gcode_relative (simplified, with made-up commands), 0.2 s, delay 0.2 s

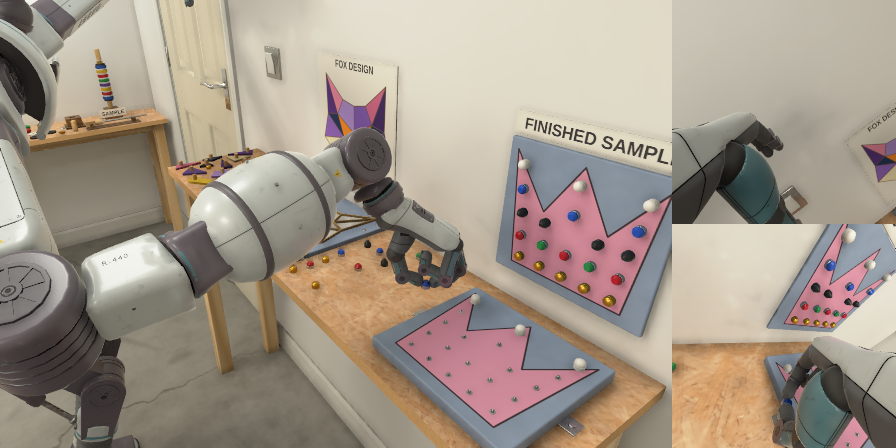R 667 -623 887, -1 0 -100, 77 -64 -1, 0, tips 24 43 133, 27 73 136, 9 56 79. L 561 94 1345, 36 3 -93, -93 1 -36, 119, tips 22 14 152, 30 -130 154, 6 -130 154. Base. Camera 249 -1147 1346, 39 80 -46, 89 -45 -3

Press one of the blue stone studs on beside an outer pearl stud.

T1 G91 G1 X8.7 Y-17.1 Z-6.4 A0.0 B0.0 C0.0 S0.0
T1 M100 (thumb) 0.1 1.0 -1.0
